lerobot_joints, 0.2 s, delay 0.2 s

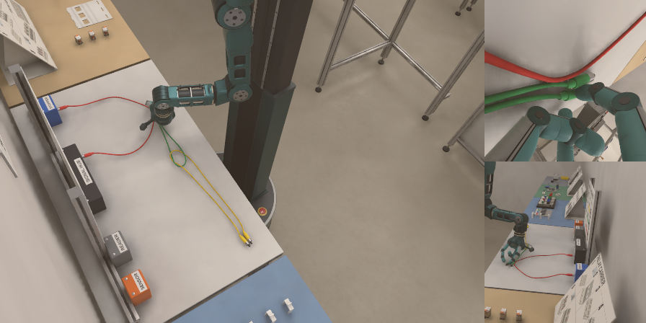R joints 31 -14 105 -9 -90 86, 203 -224 871, -34 -68 -65, -29 -58 76, 32, tips 0 30 107, 19 11 153, -18 10 153. Torso joints 811. Base. Camera 801 755 2256, -42 -35 -84, -75 65 10
{"j1.pos": 30.8, "j2.pos": -14.4, "j3.pos": 105.2, "j4.pos": -9.5, "j5.pos": -90.3, "j6.pos": 85.7, "grip.pos": 22, "thumb_x.pos": 0.0, "thumb_y.pos": 29.9, "thumb_z.pos": 106.6, "index_x.pos": 19.1, "index_y.pos": 11.0, "index_z.pos": 152.7, "middle_x.pos": -18.0, "middle_y.pos": 10.4, "middle_z.pos": 152.8, "t1.pos": 811.0, "forward.pos": 0.0, "left.pos": 0.0, "turn_left.pos": 0.0}

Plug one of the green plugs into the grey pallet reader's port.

{"j1.pos": 30.9, "j2.pos": -15.9, "j3.pos": 106.0, "j4.pos": -9.4, "j5.pos": -89.6, "j6.pos": 85.6, "grip.pos": 21, "thumb_x.pos": 0.0, "thumb_y.pos": 29.6, "thumb_z.pos": 105.8, "index_x.pos": 17.2, "index_y.pos": 9.9, "index_z.pos": 151.9, "middle_x.pos": -18.3, "middle_y.pos": 10.6, "middle_z.pos": 152.9, "t1.pos": 810.9, "forward.pos": 0.0, "left.pos": 0.0, "turn_left.pos": 0.0}
